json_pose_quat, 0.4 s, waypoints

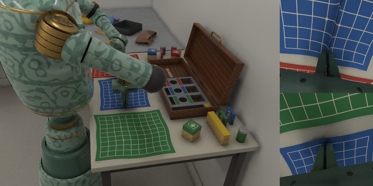R 289 0 821, -1 1 -100, -100 9 1, 3. L 309 223 822, 1 0 -100, -100 9 -1, 4. Base. Camera 104 -958 1537, 21 80 -56, 97 -25 1
{"right": {"position": [0.289, 0.000, 0.821], "rotation": [0.001, 0.675, -0.738, -0.004], "gripper": 0.003}, "left": {"position": [0.309, 0.223, 0.822], "rotation": [0.004, -0.673, 0.739, -0.002], "gripper": 0.004}, "base": [0.000, 0.000, 0.000]}

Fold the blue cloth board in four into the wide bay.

{"right": {"position": [0.288, -0.001, 0.871], "rotation": [0.006, 0.675, -0.738, -0.002], "gripper": 0.002}, "left": {"position": [0.310, 0.223, 0.873], "rotation": [0.001, -0.674, 0.738, 0.000], "gripper": 0.003}}
